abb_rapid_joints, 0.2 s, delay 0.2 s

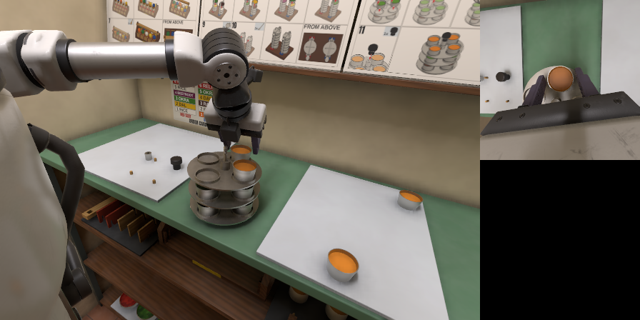R joints -80 98 79 131 105 78 -66, 700 103 143, 52 10 -85, 20 -98 0, 57. Torso joints 628. Camera 274 -114 364, 78 40 -48, 48 -88 5
MoveAbsJ [-79.9,98.4,79.1,131.1,105.4,78.5,-66.0], vmax, fine, tool0;
g_MoveTo 57.3;
Set_torso [628.4];

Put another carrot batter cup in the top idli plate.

MoveAbsJ [-71.4,99.8,78.1,127.4,103.2,77.8,-63.2], vmax, fine, tool0;
